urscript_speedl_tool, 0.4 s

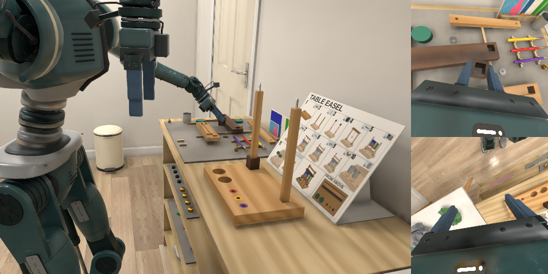R -106 130 558, 0 100 0, 1 0 100, 110. L 92 410 1454, 70 71 -8, -9 -3 -100, 33. Base. Camera 483, 1 33 94, 100 -4 0

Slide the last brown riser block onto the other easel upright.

speedl(in_tool([0.000, 0.000, 0.000, 0.00, 0.00, 0.00]), a=5) # right
rq_move(0) # right
speedl(in_tool([0.196, 0.084, 0.080, 0.02, 0.01, -0.27]), a=5) # left
rq_move(254) # left
set_base([0.000, 0.000, 0.000])
